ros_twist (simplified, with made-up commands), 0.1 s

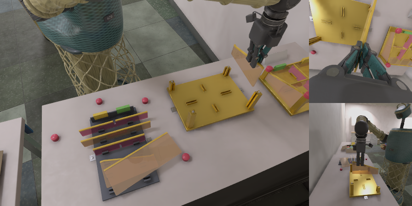R 852 134 253, 3 5 -100, 59 81 6, 4. Base. Camera 953 -491 736, -40 42 -82, 74 68 -1

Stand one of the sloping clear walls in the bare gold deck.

twist: {linear: {x: 0.052, y: 0.099, z: -0.040}, angular: {x: -0.11, y: 0.06, z: 0.30}}
gripper: {position: 0.000}
cmd_vel: {linear: {x: 0.000, y: 0.000}, angular: {z: 0.00}}
